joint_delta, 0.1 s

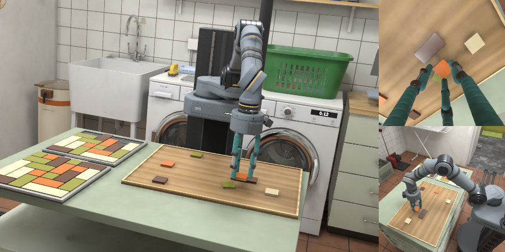R joints -48 30 41 89 -15 58 0, 563 248 57, 1 0 -100, -4 100 0, 48. Torso joints 705. Camera 1891 456 573, -92 -27 -27, -31 95 9

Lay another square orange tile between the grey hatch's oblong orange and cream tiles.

R505557444595510460452490 T499
